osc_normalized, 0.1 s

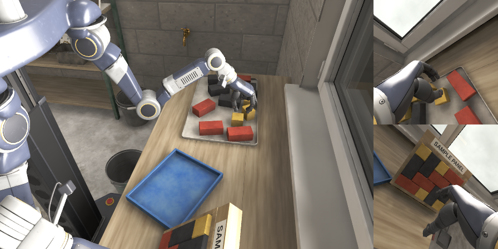R 340 -357 176, 0 0 -100, 100 0 0, 96, tips 15 -12 123, 21 106 124, 4 106 125, -13 107 122, -28 104 102. L 582 334 118, 1 -1 -100, -99 -11 -1, 29, tips 15 -25 124, 23 -69 125, 6 -69 126, -10 -39 64, -22 -39 58. Base. Camera 572 -522 775, -19 73 -66, 98 21 -4

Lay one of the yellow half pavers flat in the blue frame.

[0.000, 0.000, 0.000, 0.000, 0.000, 0.000, -1.00, 0.000, 0.000, 0.000, 0.000, 0.000, 0.000, 0.000, 0.000, 0.000, 0.000, 0.000, 0.000, 0.000, 0.000, 0.000, -0.001, 0.002, 0.004, 0.004, 0.000, -0.015, 0.29, -0.001, 0.022, -0.001, 0.000, -0.024, 0.000, 0.000, -0.023, -0.001, 0.000, 0.000, 0.000, 0.000, 0.000, 0.000, 0.000, 0.000, 0.000]
